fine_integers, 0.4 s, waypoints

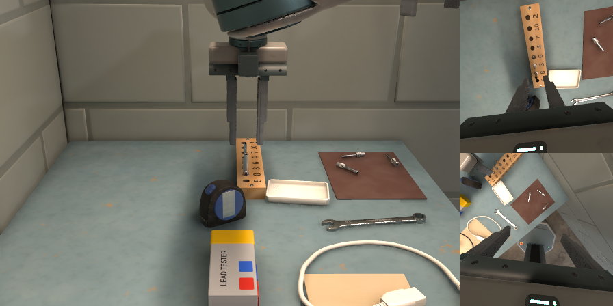R 438 62 326, 0 0 -100, 0 -100 0, 128. L 620 308 99, 0 0 -100, -66 -75 0, 36. Camera -26 910 445, 69 -60 -39, -66 -75 0
43785,6207,32600,31397,-1,-12,12800,62003,30832,9947,-29385,10983,-22,3599

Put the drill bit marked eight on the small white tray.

43766,6213,32606,31407,0,7,12800,62309,30678,5176,-29464,11011,62,3600
